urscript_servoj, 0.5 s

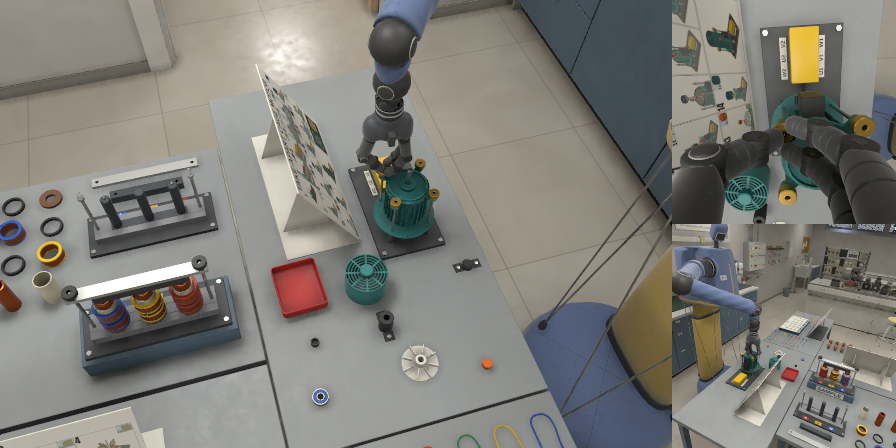R joints 97 56 -118 109 -68 -3 -31, 676 -391 202, 0 0 -100, -99 12 0, 0, tips 0 -12 175, 15 10 178, -15 7 177. Torso joints 894. Base. Camera 1033 484 1357, -15 -54 -83, -96 27 0
servoj([1.6988, 0.9789, -2.0583, 1.9106, -1.1884, -0.0561, -0.5477])
rq_move(255)
set_thumb([0.000, -0.012, 0.175])
set_index([0.015, 0.010, 0.178])
set_middle([-0.015, 0.007, 0.177])
set_torso([0.894])
set_base([0.000, 0.000, 0.0000])

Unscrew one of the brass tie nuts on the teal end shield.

servoj([1.7336, 0.9559, -2.1327, 1.9013, -1.1406, -0.0480, -1.5065])
set_thumb([0.000, -0.007, 0.172])
set_index([0.015, 0.003, 0.175])
set_middle([-0.015, 0.002, 0.175])
set_torso([0.902])
